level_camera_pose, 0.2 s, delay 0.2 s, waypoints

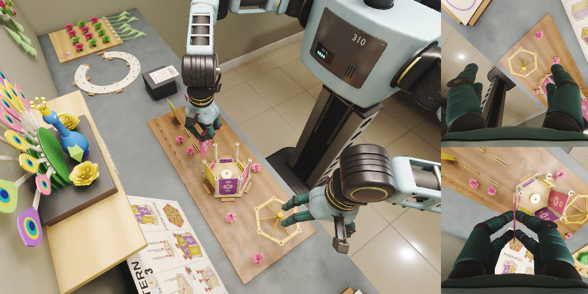R -50 561 427, -1 100 1, 88 2 -47, 0, tips 18 -6 131, 19 7 131, -19 6 131, -19 -7 131. L 211 539 167, 0 100 0, -98 0 18, 112, tips 19 66 131, 19 -66 131, -19 -66 131, -19 66 131. Base. Camera 789, 0 83 56, 100 0 0
R488640357499600501588502453000t500500500i500500500m500500500r500500500 L553635292500600500402500518112t500500500i500500500m500500500r500500500 B500500500

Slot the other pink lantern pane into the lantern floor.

R489652357500600500589500454000t500511495i500483491m500484492r500514493
